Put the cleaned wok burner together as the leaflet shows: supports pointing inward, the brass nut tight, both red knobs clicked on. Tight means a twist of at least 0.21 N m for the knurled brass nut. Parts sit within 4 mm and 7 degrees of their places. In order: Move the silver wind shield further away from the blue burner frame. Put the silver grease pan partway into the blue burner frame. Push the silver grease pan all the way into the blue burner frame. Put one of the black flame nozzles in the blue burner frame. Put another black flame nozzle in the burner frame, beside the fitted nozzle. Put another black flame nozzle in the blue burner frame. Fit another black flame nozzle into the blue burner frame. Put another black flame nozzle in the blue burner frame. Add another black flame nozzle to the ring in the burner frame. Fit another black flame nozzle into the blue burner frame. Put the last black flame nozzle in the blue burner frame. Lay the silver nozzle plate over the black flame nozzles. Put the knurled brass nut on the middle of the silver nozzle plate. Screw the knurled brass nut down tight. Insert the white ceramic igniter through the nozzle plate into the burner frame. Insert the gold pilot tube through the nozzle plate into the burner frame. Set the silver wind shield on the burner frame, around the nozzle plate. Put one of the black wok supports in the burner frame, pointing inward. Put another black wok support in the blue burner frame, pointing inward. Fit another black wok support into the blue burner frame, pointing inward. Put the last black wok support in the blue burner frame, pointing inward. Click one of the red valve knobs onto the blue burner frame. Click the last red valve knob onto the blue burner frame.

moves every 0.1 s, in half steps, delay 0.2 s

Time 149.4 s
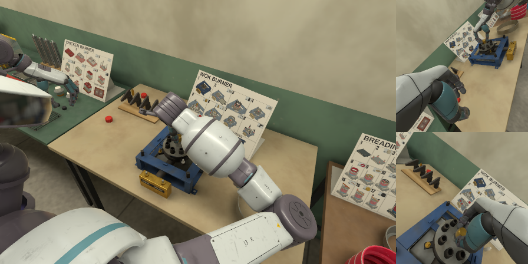C542 R494650410500600500532500595019t522538653i534575655m509578654e569632313 L375628429499600499411499454037t522471654i534413655m509414654e263574351

R500510500
R500506500
R500500500
hold
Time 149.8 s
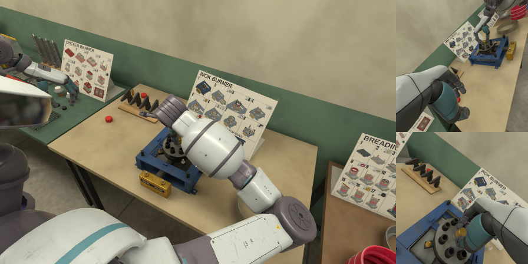C542 R494651410500600500532500595019t522537653i534575655m509578654e569633313 L375627429499600499411499454037t522471654i534413655m509414654e263574351

hold
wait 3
R500500500500546500500
R500500500500586500500e449516577
R497500501500586500500e456488581
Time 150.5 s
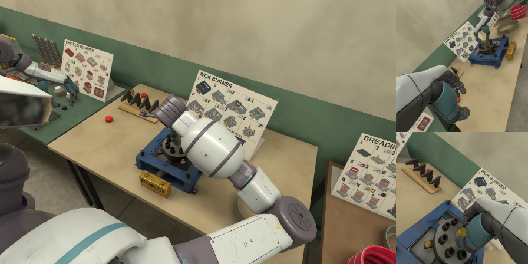C542 R494651410500600500532500595019t522537653i534575655m509578654e569633313 L375627429499600499411499454037t522471654i534413655m509414654e263574351

R497500501498562499500e493422562
R498500499496546498500e511376553
R501500498496544498500m499492497e511362548
R500500500498544499500e499372545
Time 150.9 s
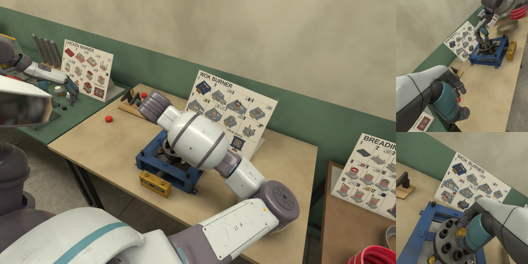C542 R493651410499600501574500567018t520538653i534575655m509578654e563629325 L375628430499600499411499454037t522471654i534413655m509414654e263575351

R500502500498550499500e487372547
R501502498497560501500e472364553
R501502498497570501500e460370556
R501500498498562499500e461406545
